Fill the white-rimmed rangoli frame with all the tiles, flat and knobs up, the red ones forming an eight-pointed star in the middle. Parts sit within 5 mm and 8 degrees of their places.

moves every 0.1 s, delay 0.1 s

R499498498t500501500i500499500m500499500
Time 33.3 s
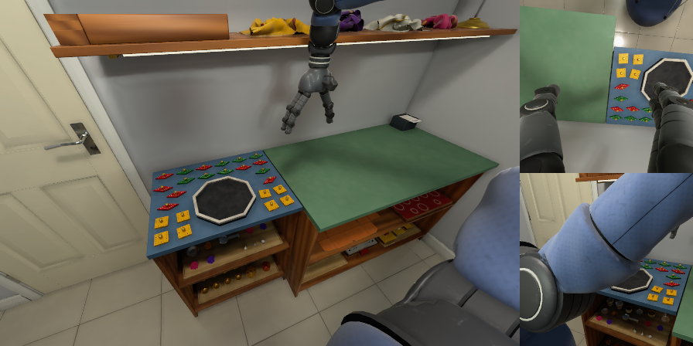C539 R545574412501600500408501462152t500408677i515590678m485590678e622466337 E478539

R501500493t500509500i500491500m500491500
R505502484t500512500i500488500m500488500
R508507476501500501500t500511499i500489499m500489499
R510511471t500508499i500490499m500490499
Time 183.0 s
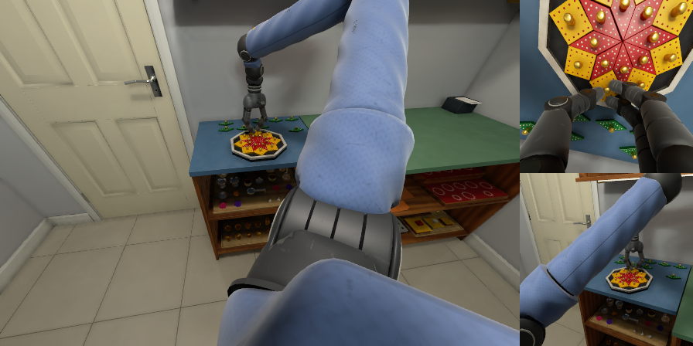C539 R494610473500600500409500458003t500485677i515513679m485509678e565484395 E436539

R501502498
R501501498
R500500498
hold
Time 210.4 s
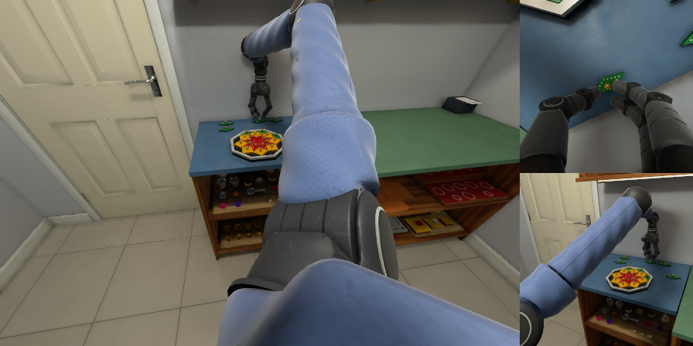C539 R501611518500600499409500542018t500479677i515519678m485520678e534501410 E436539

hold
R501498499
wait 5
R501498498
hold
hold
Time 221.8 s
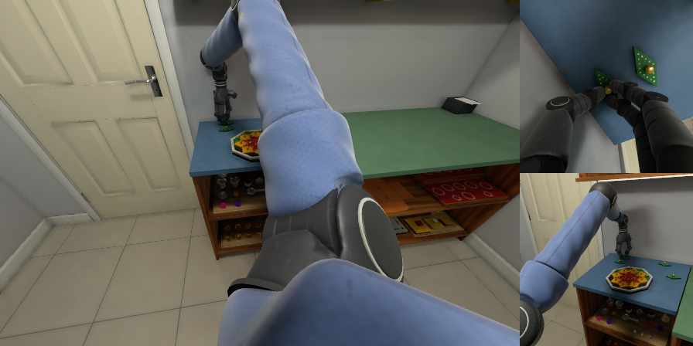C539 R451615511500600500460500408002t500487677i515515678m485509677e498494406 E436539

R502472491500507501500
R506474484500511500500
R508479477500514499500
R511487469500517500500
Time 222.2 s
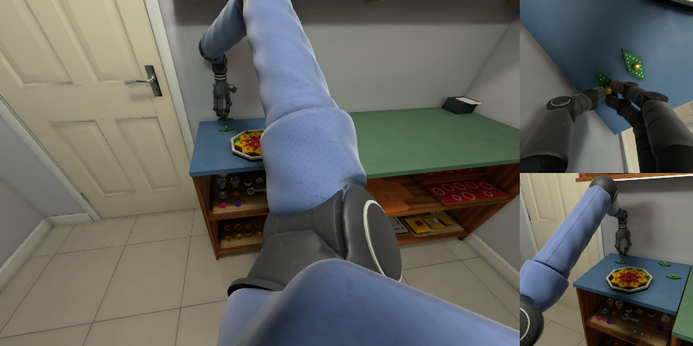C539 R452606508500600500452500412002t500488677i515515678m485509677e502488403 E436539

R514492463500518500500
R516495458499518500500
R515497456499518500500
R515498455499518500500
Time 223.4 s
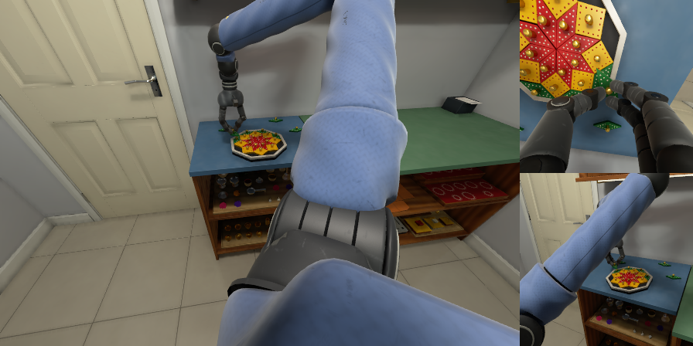C539 R470603457499600501404500471002t500488677i515515678m485509677e557480395 E436539

R513499463499518500500
R510502471499516500500
R507506480498514499500
R504509488498510499500e502507504
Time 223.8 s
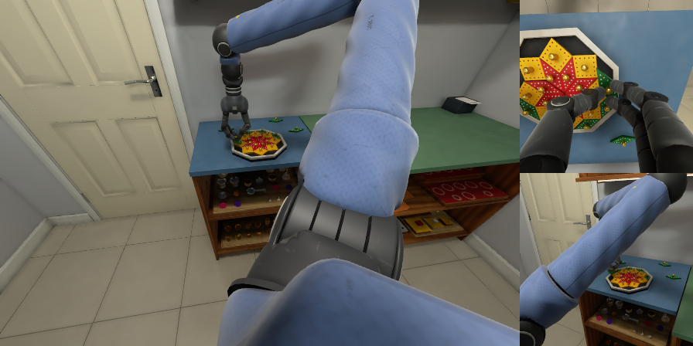C539 R475603442499600501400499496002t500488677i515515678m485509677e570484393 E436539

R502511493499505500500
R501509497500502500500
R501505498
R501501499
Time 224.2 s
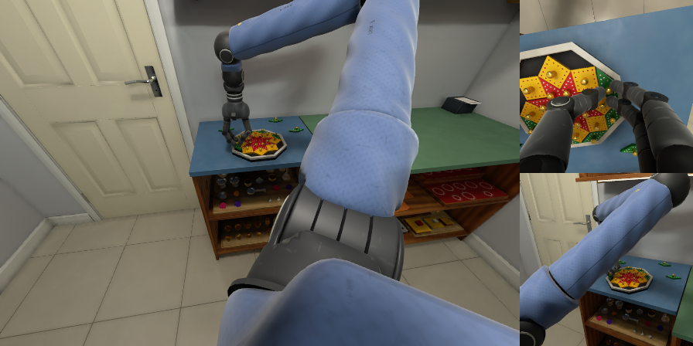C539 R476608438500600500400500506002t500488677i515515678m485509677e571486394 E436539

R501500499
R500499499
hold
hold
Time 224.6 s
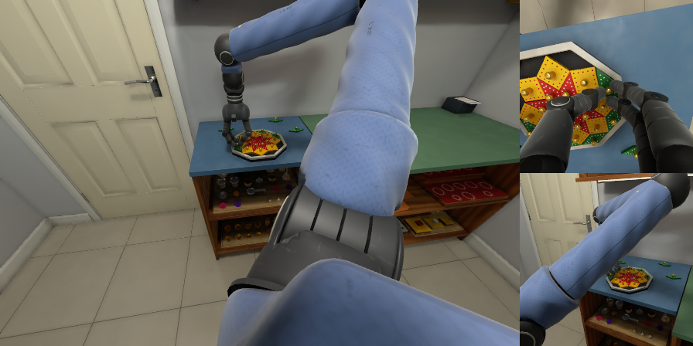C539 R476609438500600500400500506002t500488677i515515678m485509677e571487394 E436539

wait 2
R501498498500497500500
R502498497500495500500
hold
R501499499
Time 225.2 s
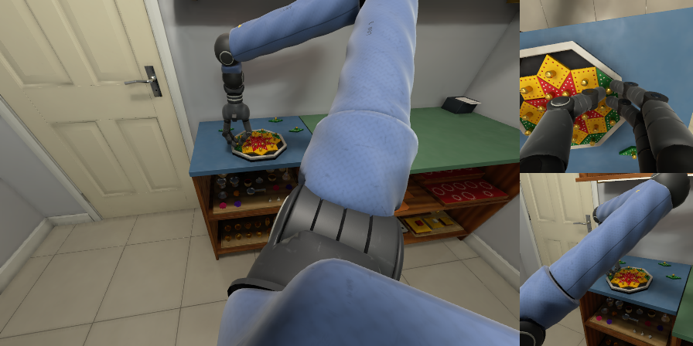C539 R477609438500600500400500502002t500488677i515515678m485509677e571486394 E436539

R500502499
R500505499
R500505499
R500504499
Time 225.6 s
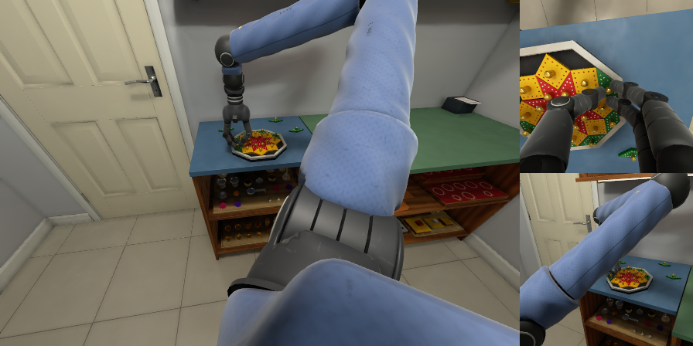C539 R477610438500600500400500501002t500488677i515515678m485509677e571487394 E436539

R500502498
hold
hold
Rt500502499
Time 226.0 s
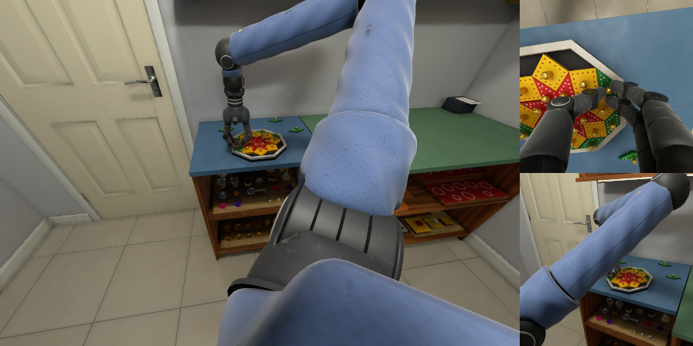C539 R477612438500600500400500501002t500488677i515515678m485509677e571488395 E436539

R500498499t500501500i500499500
R500497499t500499500i500501500m500501500
R501496499
R501492498t500498500i500502500m500502500
R500488499t500497500i500503500m500504500
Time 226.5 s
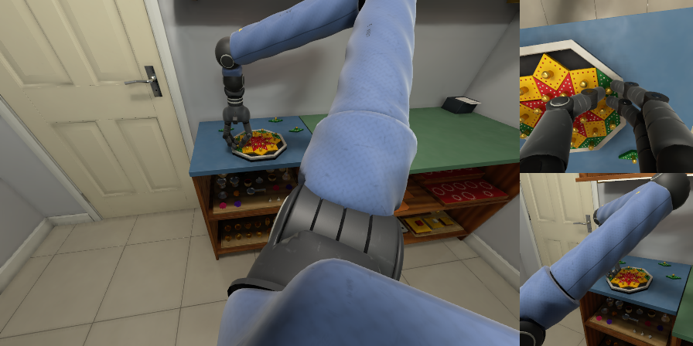C539 R477611438500600500400500501004t500487677i515516679m485510677e571488395 E436539

R499485502500501500500t500492500i500506500m500508500
R497485507500503500500i500503500m500508501
R494489517500504500500
R490494526500505500500
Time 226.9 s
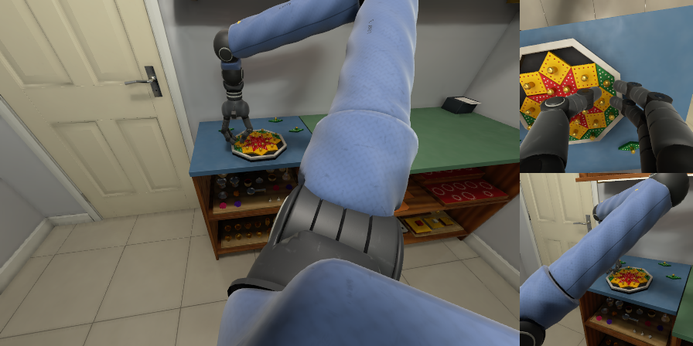C539 R476606441500600500400500504017t500480677i515520679m485517678e570485394 E436539

R486497536500506500500
R484498543501507500500
R482498546501506500500
R482498547501506500500e463509516
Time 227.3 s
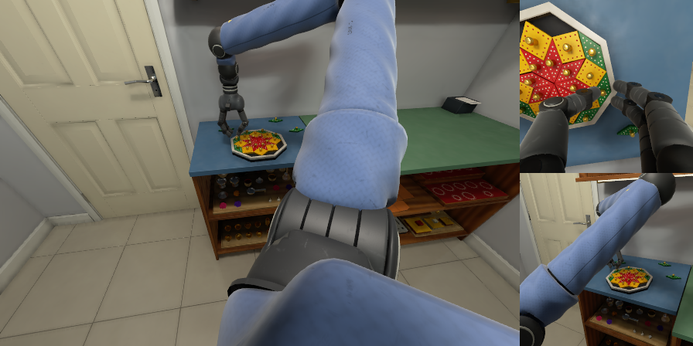C539 R470605457501600499401501513018t500479677i515520679m485519678e559486398 E436539

R482498547501506501500e460509515
R483498547501506501500e452499509
R482498546501506501500e447496506
R483500543502506500500
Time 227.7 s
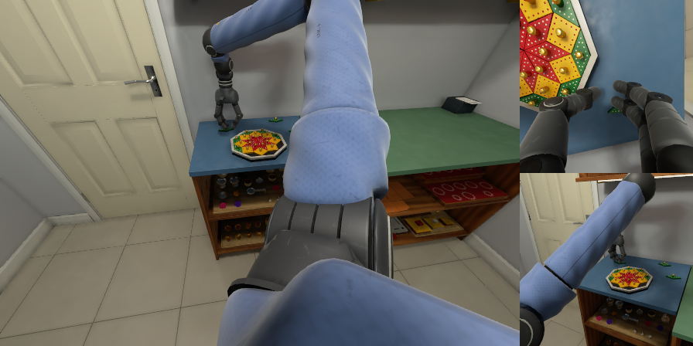C539 R461606479500600498403501523018t500479677i515520679m485519678e535485403 E436539

R487505536502506500500
R491510526502506501500
R495510516501504501500
R497506508501502501500
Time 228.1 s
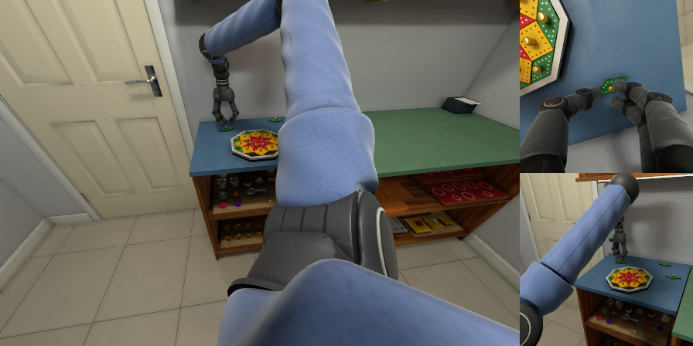C539 R457609491500600499405501530018t500479677i515520679m485519678e525489405 E436539

R498501503
R500499499501501500500
hold
hold
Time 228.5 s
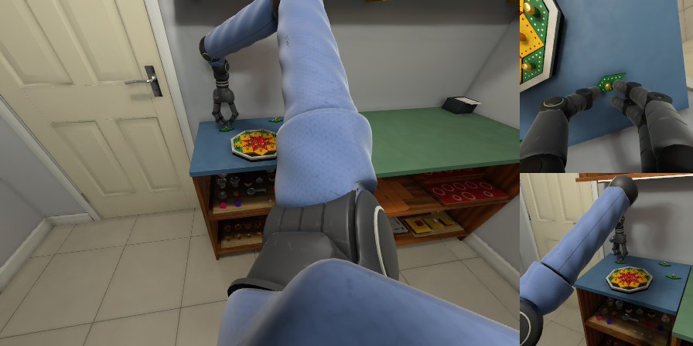C539 R456611493500600499405500532018t500479677i515520679m485519678e523491406 E436539

hold
R500504499
R500508499t500505500i500495500m500495500
R500510499500499500500t500506500i500494500
R500507498t500506500i500494500m500494500
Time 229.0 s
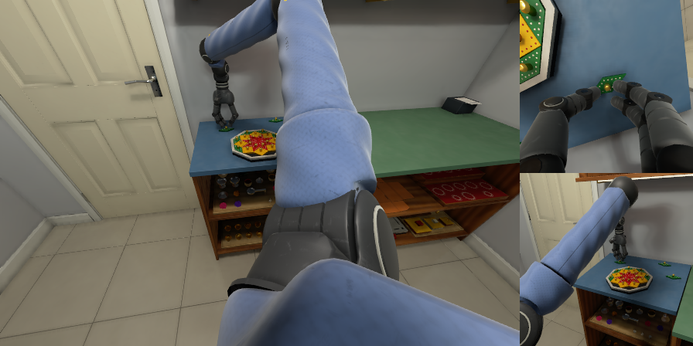C539 R456613493500600499405500532017t500480677i515519679m485518678e522492407 E436539

R500503498t500506500i500493500m500494500
R501500499t500506500i500494500m500494500
R501501499t500501499i500499499m500494499
R501502499t500503498i500496498m500499499
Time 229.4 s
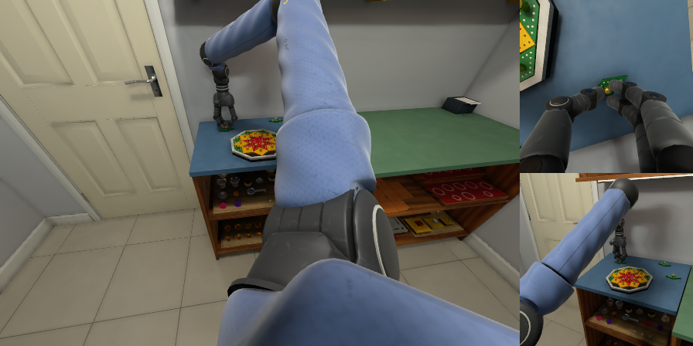C539 R456615493500600499405500531004t500486678i515513679m485511678e522493408 E436539

R501503499t500504498i500495498m500500499
R501503499
hold
hold
R501497499
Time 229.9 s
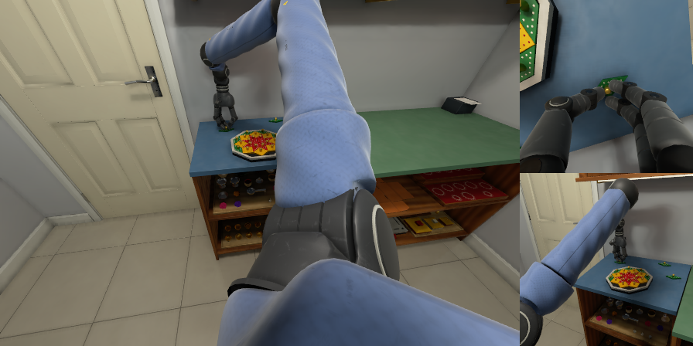C539 R456615493500600499405500531002t500486677i515513679m485509677e522493408 E436539

R501490499
R503479496501497500500
R508471492501493500500
R516472487500489500500
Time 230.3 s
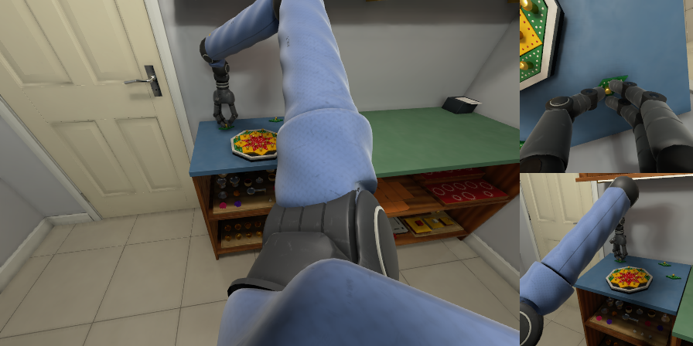C540 R457611492500600500404500528002t500487677i515513679m485509677e523491406 E436539

R523480483500486500500
R531488479500485500500e529487490
R536492476500485500500e532484487
R539494473500485500500e534486486
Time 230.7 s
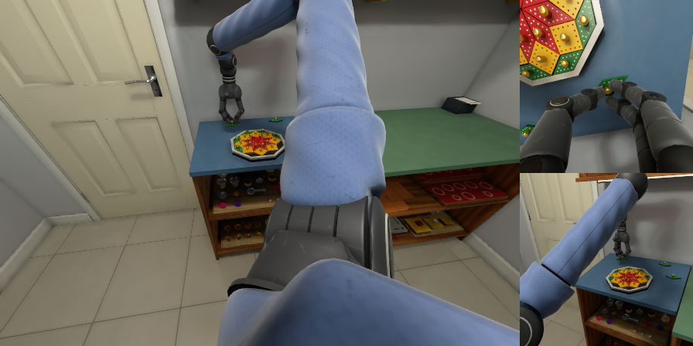C539 R467604485500600500400500508002t500487677i515513679m485509677e535483402 E436539

R541496471500485499500
R542498471499485499500
R541498471499485499500
R542499471499485499500
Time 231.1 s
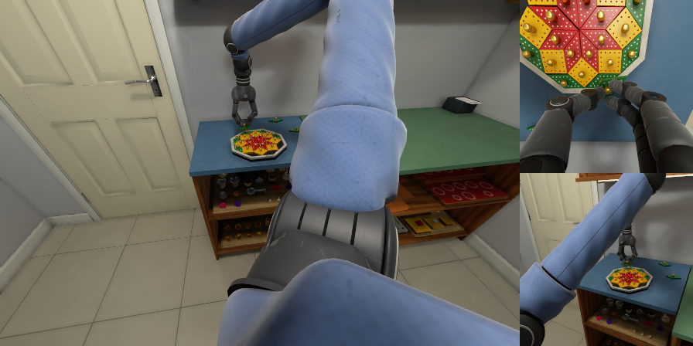C539 R486603472499600500401499483002t500487677i515513679m485509677e557476392 E436539

R544498469500484499500e534488479
R547498468500483499500e533485476
R547497467500483499500e532485474
R546498468499483499500e529487473
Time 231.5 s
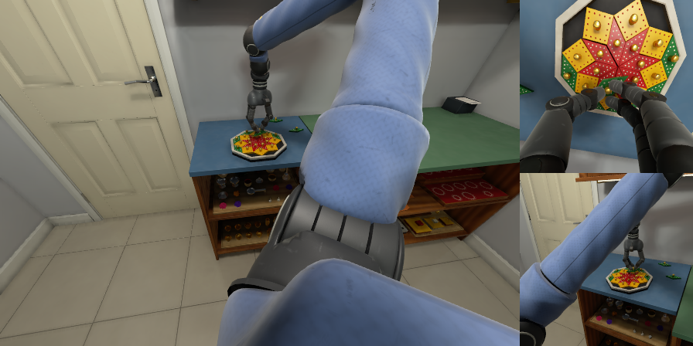C539 R503603461500600501407500463002t500487677i515513679m485509677e569472384 E436539

R543498471499483499500e524487474
R537499475499484499500e519489478
R528502480500485499500e512493485
R518506486500488500500e506497493
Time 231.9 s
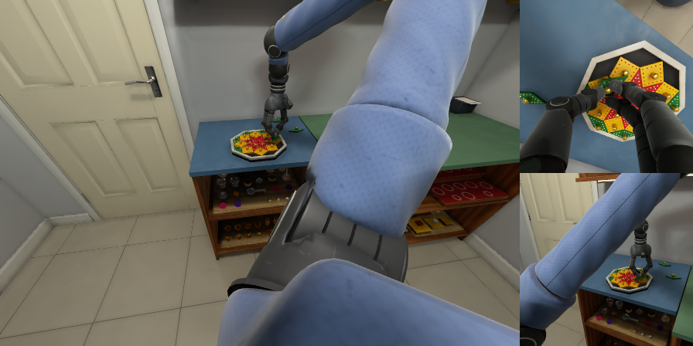C539 R519603450500600500419500441002t500487677i515513679m485509677e581465372 E436539

R510509492499492500500e502502501
R506510496499495500500
R503509498
R501504499
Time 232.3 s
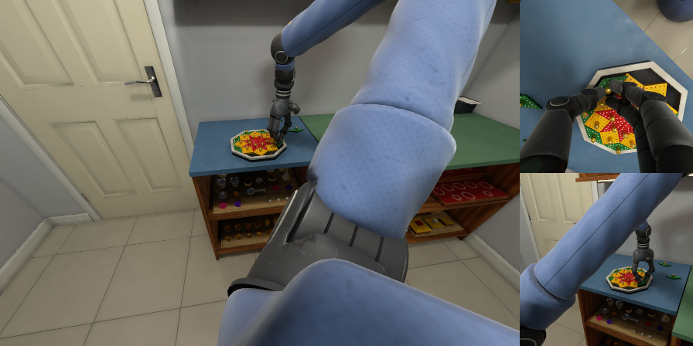C539 R523608447500600499426499433002t500487677i515513679m485509677e584464369 E436539

R500501499
hold
hold
hold
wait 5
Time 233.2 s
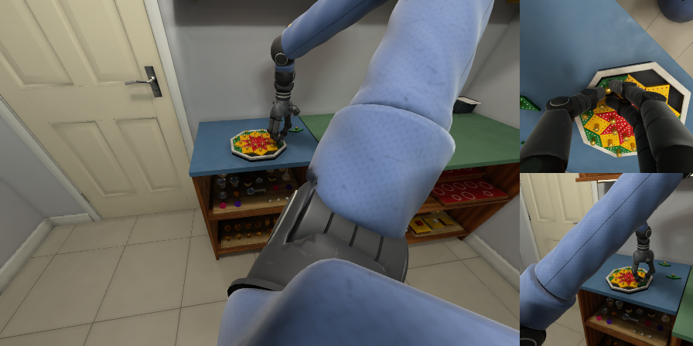C539 R523609447500600499426499433002t500487677i515513679m485509677e584465370 E436539

hold
R500499499
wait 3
R502497499
R503497499
R502498499
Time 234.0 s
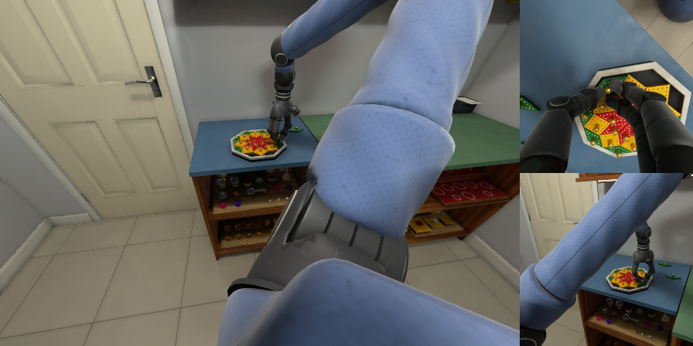C539 R523609447500600499426499433002t500487677i515513679m485509677e584465370 E436539

R501500499
R500502499
R500504498
R500505498
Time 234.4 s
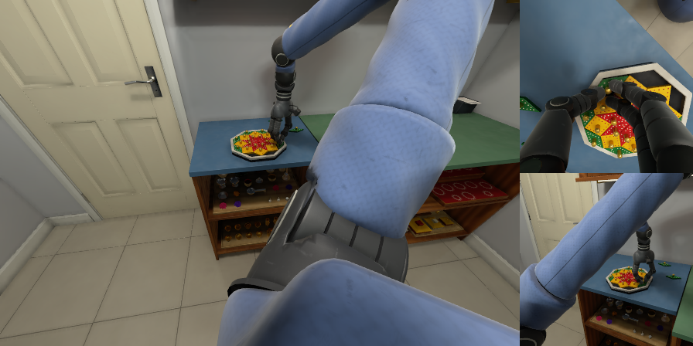C539 R524610447500600499426499433002t500487677i515513679m485509677e584466370 E436539

R500505499
hold
R500500499
hold
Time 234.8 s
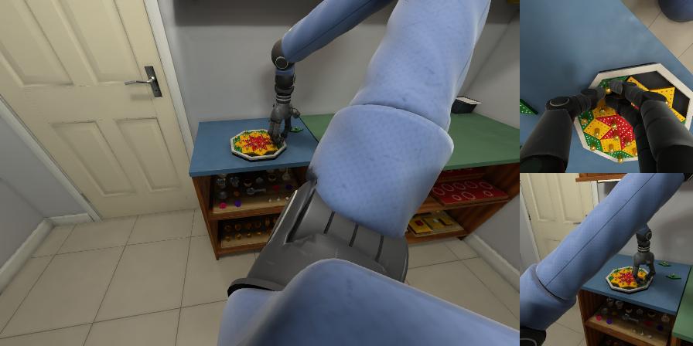C539 R524612447500600499426499433003t500486677i515513679m485509677e584467372 E436539

hold
Rt500501500i500497499
R500499499t500499500i500499500
Rt500498500i500502500m500502500
Rt500497500i500503500m500503500
Rt500496500i500505500m500505500
R501498498t500495500i500505500
Ri500505500m500503500
Rt500496500
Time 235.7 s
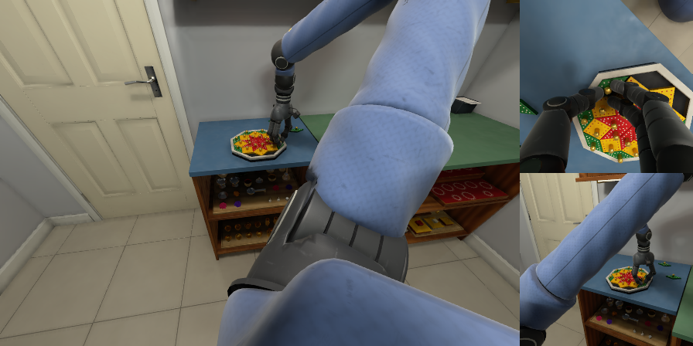C539 R524612447500600499426499433009t500483677i515517678m485513677e584467372 E436539

R500498499t500499500i500501500m500502500
R500497499i500499500
R500494499t500499500i500501500m500504501
R500490499i500501500
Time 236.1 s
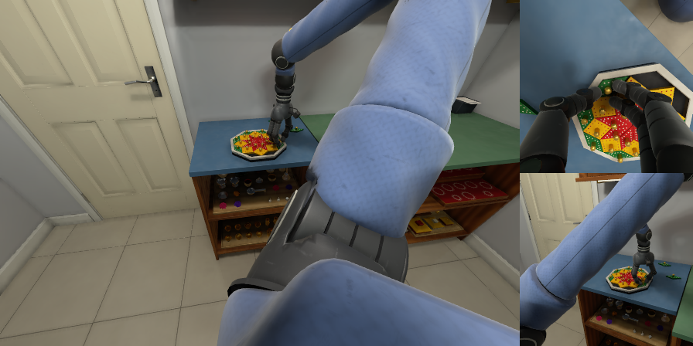C539 R524612447500600499426499433015t500480677i515519678m485516677e584467371 E436539

R501486500501499500500i500501500m500503501
R503485503501497500500m500502500
R506487509500494500500
R510491517500491500500
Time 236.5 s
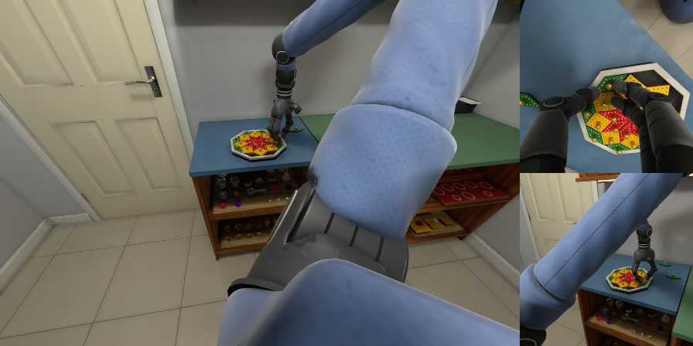C539 R525607448500600500428500430018t500479677i515520679m485519678e584464369 E436539

R515495524500489500500
R519497532500488500500
R522498537500488500500
R524498540501488499500
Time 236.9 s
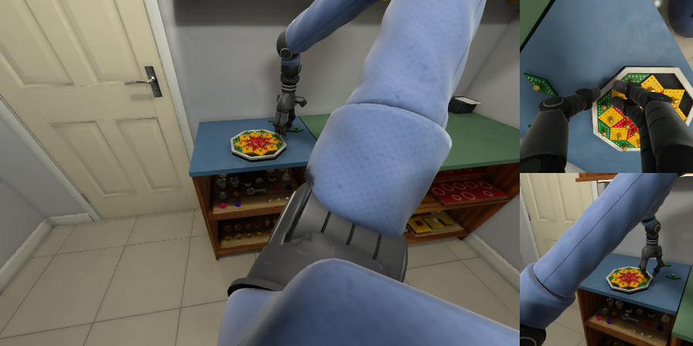C539 R531605460500600499440499420018t500479677i515520679m485519678e580464371 E436539

R524498540501488499500e481508519
R524498540501487500500e480510520
R523499539501487500500
R522501536502488500500
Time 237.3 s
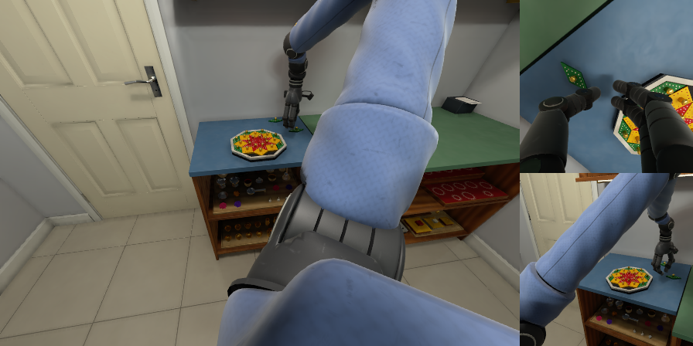C539 R541605477500600499456499410018t500479677i515520679m485519678e573466378 E436539

R518505529502489500500
R513510521501490500500
R508510513501492500500
R504507506501495500500
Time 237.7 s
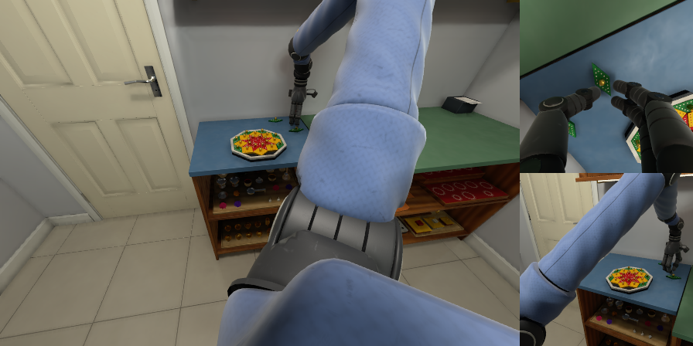C539 R548609490500600499472499404018t500479677i515520679m485519678e566472386 E436539

R503503501
R501500500501499499500
hold
hold
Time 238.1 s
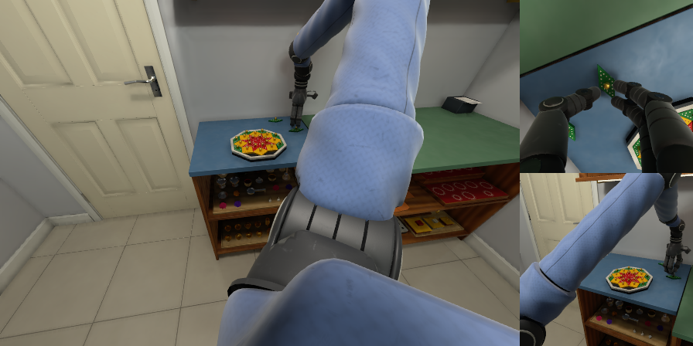C539 R549611491500600499474500403018t500479677i515520679m485519678e566473386 E436539

hold
hold
R501502499
R501507499t500504500i500495499m500496500
R501509499t500505500i500494500m500495500
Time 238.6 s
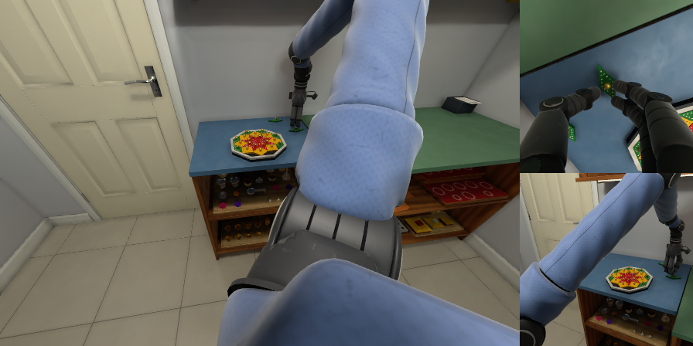C539 R549612491500600500474500403018t500479677i515520678m485519678e566473387 E436539

R500507499t500505500
R500504498t500505500i500495500m500495500
R500501498t500505500i500494500m500495500
R501500499t500501500i500498500m500495500
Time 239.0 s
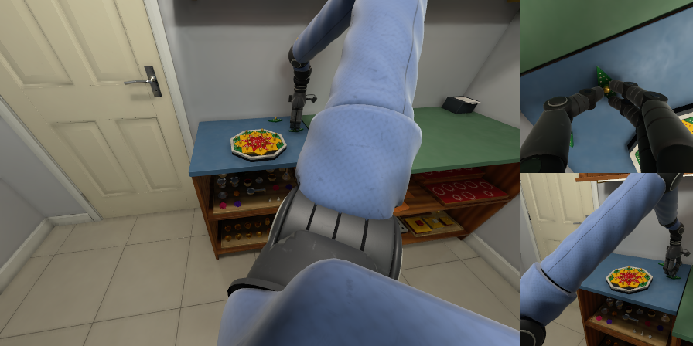C539 R549615491500600500474500403006t500485677i515514679m485514678e566475388 E436539

R500501499t500499500i500500499m500495500
R500502499t500502499i500497499m500499500
R500502499t500505498i500495499m500499499
Ri500496499
hold
